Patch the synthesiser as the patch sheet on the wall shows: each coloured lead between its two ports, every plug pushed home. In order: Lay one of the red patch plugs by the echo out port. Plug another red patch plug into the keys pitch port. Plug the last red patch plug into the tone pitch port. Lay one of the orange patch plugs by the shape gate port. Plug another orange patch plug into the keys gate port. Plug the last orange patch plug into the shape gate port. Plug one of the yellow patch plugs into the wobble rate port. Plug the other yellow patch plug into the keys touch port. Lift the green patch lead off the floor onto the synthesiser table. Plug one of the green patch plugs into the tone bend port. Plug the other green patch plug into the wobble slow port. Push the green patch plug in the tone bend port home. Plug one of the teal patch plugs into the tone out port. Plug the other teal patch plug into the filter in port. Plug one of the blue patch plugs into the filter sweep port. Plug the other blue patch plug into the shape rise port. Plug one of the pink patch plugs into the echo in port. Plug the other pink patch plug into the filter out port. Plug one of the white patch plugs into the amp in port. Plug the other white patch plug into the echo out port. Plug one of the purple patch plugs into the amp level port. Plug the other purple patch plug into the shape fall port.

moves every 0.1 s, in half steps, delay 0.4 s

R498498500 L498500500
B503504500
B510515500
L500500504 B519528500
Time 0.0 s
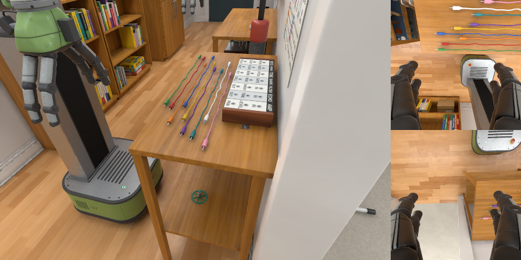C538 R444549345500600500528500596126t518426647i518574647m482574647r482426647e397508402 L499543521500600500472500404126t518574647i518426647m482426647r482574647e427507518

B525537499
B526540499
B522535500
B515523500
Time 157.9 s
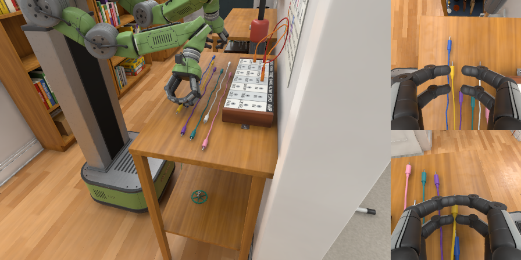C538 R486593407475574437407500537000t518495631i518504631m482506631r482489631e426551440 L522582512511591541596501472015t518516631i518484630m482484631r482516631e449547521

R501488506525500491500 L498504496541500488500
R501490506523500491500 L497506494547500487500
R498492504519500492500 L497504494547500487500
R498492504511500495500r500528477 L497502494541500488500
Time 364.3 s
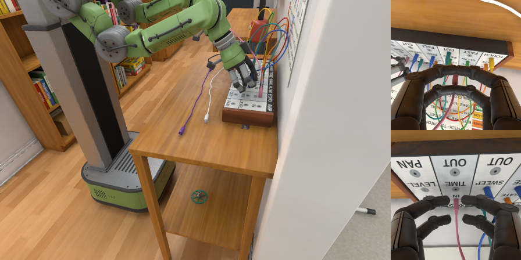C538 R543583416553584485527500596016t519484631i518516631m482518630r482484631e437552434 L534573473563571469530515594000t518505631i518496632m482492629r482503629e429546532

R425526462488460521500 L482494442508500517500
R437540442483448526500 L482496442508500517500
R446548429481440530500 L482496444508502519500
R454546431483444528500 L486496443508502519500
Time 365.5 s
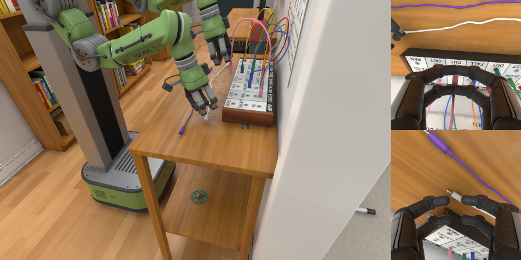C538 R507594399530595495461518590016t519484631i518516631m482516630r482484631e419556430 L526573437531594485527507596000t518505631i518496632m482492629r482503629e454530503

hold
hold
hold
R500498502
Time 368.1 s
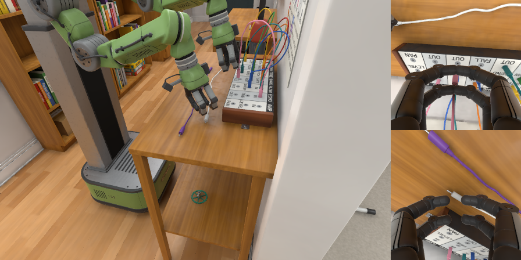C538 R507594399530595494461518590016t519484631i518516631m482516630r482484631e419556430 L532577434530594485527507596000t518505631i518496632m482492629r482503629e460528499

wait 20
L500512502500502502500
L502524504499502506500
L502522504
L500514502
L498508502
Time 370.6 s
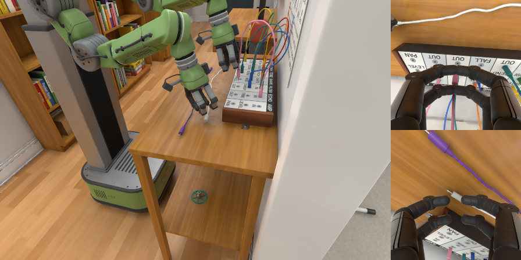C538 R507594399530595494461518590016t519484631i518516631m482516630r482484631e419556430 L532577434530594485527507596000t518505631i518496632m482492629r482503629e460528499

L496508502
L498508502
L498510502
L500510502
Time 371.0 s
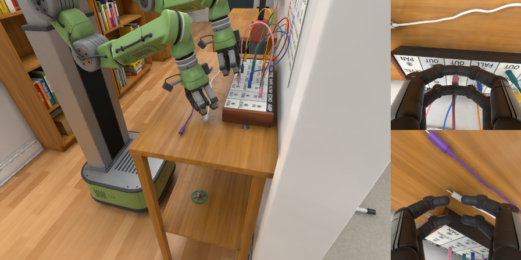C538 R507594399530595494461518590016t519484631i518516631m482516630r482484631e419556430 L533582434527595484527508596000t518505631i518496632m482492629r482503629e461529499

L498510502
hold
hold
hold
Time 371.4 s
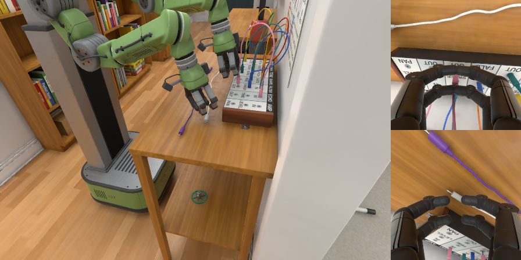C538 R507594399530595494461518590016t519484631i518516631m482516630r482484631e419556430 L532583434527595484527508596000t518505631i518496632m482492629r482503629e461530499

hold
hold
hold
hold
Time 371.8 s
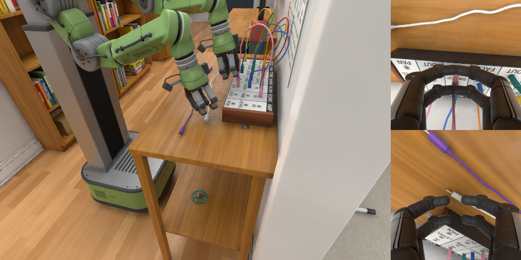C538 R507594399530595494461518590016t519484631i518516631m482516630r482484631e419556430 L532584434527595484527508596000t518505631i518496632m482492629r482503629e461530499

Lt500484487i500525478m500521485r500481484
Lt500496494i500510490m500508494r500495494
Lt500508500i500493498m500495501r500509501
Lt500511501i500488499m500492502r500512502
Lt500509502m500489503r500514503
L498500502t500505500m500491503r500509502
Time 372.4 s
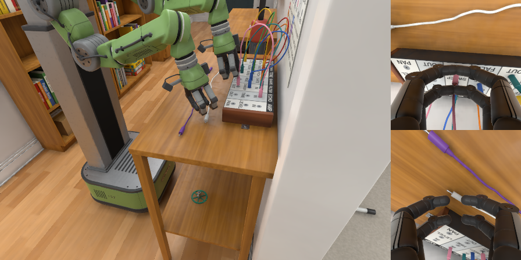C538 R507594399530595494461518590016t519484631i518516631m482516630r482484631e419556430 L532584434527595484527509596000t518505631i518496632m482492629r482503629e461530499

Lm500497501r500503501
hold
Lm500502500r500499500
hold
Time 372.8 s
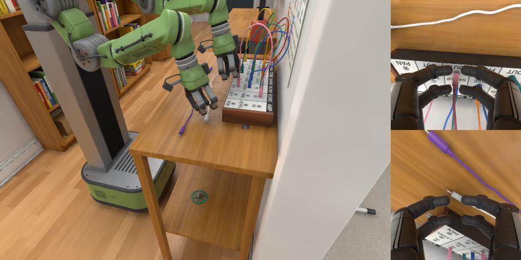C538 R507594399530595494461518590016t519484631i518516631m482516630r482484631e419556430 L532585435527595484527508596014t518515631i518486630m482485630r482515630e461530499

L500500500501500494500
L502502500500500486500
L502506500502498478500
L502508498501498472500
L502506496501500472500
L502504498502500478500
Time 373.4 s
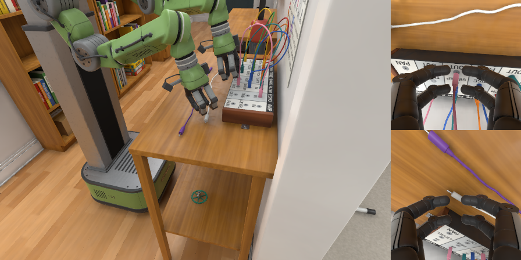C538 R507594399530595494461518590016t519484631i518516631m482516630r482484631e419556430 L533585434529595485527507596016t518516630i518484631m482484631r482516631e460531499

L500502500500500486500
hold
hold
hold
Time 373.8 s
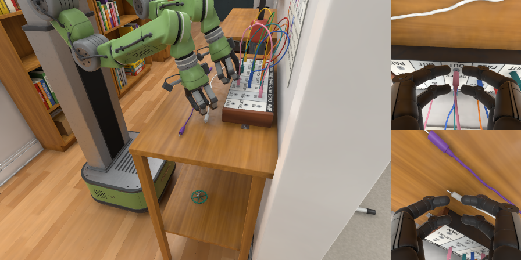C538 R507594399530595494461518590016t519484631i518516631m482516630r482484631e419556430 L534586434545588486528502596016t518516630i518484631m482484631r482516631e455535501

hold
Lt500496500i500504500m500504500r500496500
Lt500495500i500505500m500505500r500495500
Li500505500m500505500r500495500
Lt500497500i500505500m500506500r500495500
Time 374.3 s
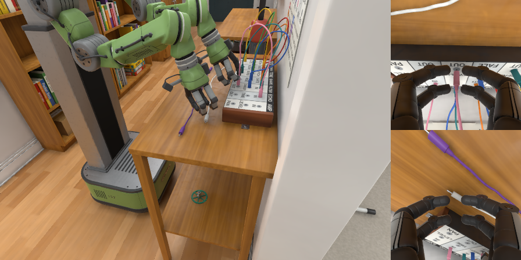C538 R507594399530595494461518590016t519484631i518516631m482516630r482484631e419556430 L534587433551585486528500596016t518516630i518484631m482484631r482516631e453537502

Lt500497500i500505500m500506500r500495500
Lt500497500i500505500m500503500r500499500
Lt500496500i500505500m500500499r500500499
Lt500496500
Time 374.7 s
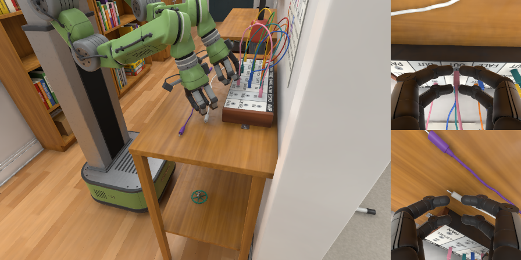C538 R507594399530595494461518590016t519484631i518516631m482516630r482484631e419556430 L534587433551585486528500596007t518512630i518489631m482489631r482512631e453537502

Lt500496500
Lt500499498i500503497m500505498r500496498
Lt500500498i500504497m500505498
Lt500499498m500505498r500495498
